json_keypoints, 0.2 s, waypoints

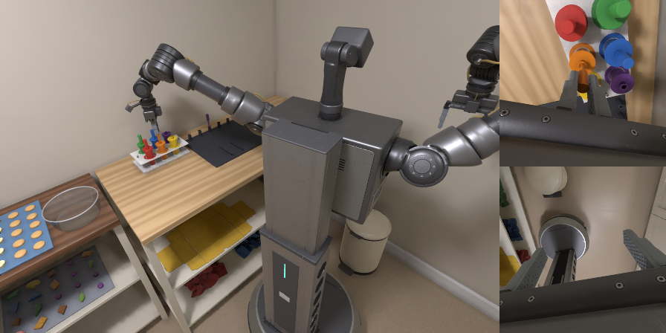R 427 -310 272, 0 0 -100, 0 -100 0, 110. L -66 790 171, 0 0 -100, 63 78 0, 15. Base. Camera -635 -289 754, 60 54 -59, 63 -77 -7
{"right": {"points": [426.7, -309.8, 391.5, 426.7, -244.8, 271.5, 426.7, -374.8, 271.6]}, "left": {"points": [-65.2, 790.0, 291.4, -54.8, 803.6, 171.4, -76.7, 776.5, 171.4]}, "base": [0.0, 0.0, 0.000]}

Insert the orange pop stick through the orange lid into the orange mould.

{"right": {"points": [426.8, -309.9, 391.5, 426.7, -244.9, 271.5, 426.7, -374.9, 271.5]}, "left": {"points": [-65.0, 790.0, 267.2, -56.6, 801.5, 147.2, -74.8, 778.9, 147.2]}}
